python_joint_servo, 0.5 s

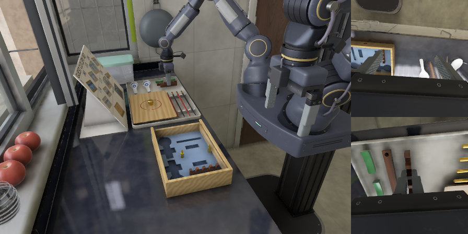R joints 31 34 -7 93 -19 42 -24, 414 -476 32, 0 0 -100, 0 100 0, 9. L joints -17 -10 -25 109 -25 79 -3, 311 346 276, 0 0 -100, 0 100 0, 110. Torso joints 525. Base. Camera 639 733 557, -18 -84 -52, -97 23 -4
right.servo_j([0.545, 0.590, -0.117, 1.629, -0.326, 0.740, -0.414])
right.gripper.move(0.009)
left.servo_j([-0.304, -0.175, -0.438, 1.902, -0.431, 1.370, -0.048])
left.gripper.move(0.110)
torso.move(0.525)
base.move(0.000, 0.000, 0.000)

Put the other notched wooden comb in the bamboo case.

right.servo_j([0.403, 0.433, -0.115, 1.710, -0.346, 0.858, -0.296])
right.gripper.move(0.000)
left.servo_j([-0.304, -0.174, -0.438, 1.901, -0.430, 1.370, -0.048])
